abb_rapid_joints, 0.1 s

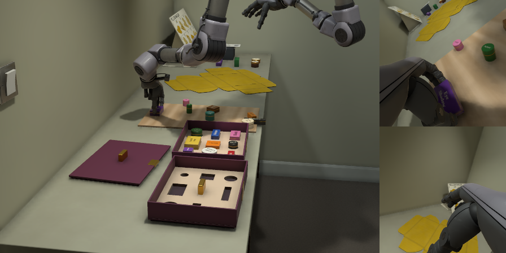R joints -18 10 137 20 -55 21, 431 -227 333, 38 42 -82, 92 -14 36, 96, tips 15 -12 123, 26 105 124, 5 106 125, -16 106 122, -40 102 103. L joints -1 11 83 42 -59 -58, 421 272 33, 0 0 -100, -70 71 0, 65, tips 15 -7 124, 24 -87 125, 5 -87 125, -11 -40 63, -27 -38 57. Torso joints 648. Base. Camera -1326 1352 676, 77 -55 -33, -58 -82 0
T_ROB_R: MoveAbsJ [-18.1,10.3,136.9,19.9,-55.0,20.8], vmax, fine, tool0;
T_ROB_R: g_MoveTo 96.0;
T_ROB_R: Set_thumb [15.0,-12.1,123.1];
T_ROB_R: Set_index [25.9,105.4,124.4];
T_ROB_R: Set_middle [5.0,106.3,125.3];
T_ROB_R: Set_ring [-16.1,106.2,121.7];
T_ROB_R: Set_little [-39.7,102.0,103.2];
T_ROB_L: MoveAbsJ [-1.2,11.3,82.9,42.4,-58.9,-57.6], vmax, fine, tool0;
T_ROB_L: g_MoveTo 65.3;
T_ROB_L: Set_thumb [14.7,-6.7,124.4];
T_ROB_L: Set_index [24.1,-86.8,125.2];
T_ROB_L: Set_middle [5.0,-87.2,124.9];
T_ROB_L: Set_ring [-11.4,-40.0,63.3];
T_ROB_L: Set_little [-27.1,-37.9,57.0];
Set_torso [648.3];
Set_base [0.0,0.0,0.0];

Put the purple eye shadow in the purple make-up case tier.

T_ROB_L: MoveAbsJ [-2.0,11.7,86.3,41.7,-60.7,-55.5], vmax, fine, tool0;
T_ROB_L: g_MoveTo 50.6;
T_ROB_L: Set_thumb [15.8,-20.4,124.3];
T_ROB_L: Set_index [23.1,-77.8,125.1];
T_ROB_L: Set_middle [5.0,-80.2,124.9];
T_ROB_L: Set_ring [-11.3,-40.0,60.9];
T_ROB_L: Set_little [-27.1,-37.8,55.8];
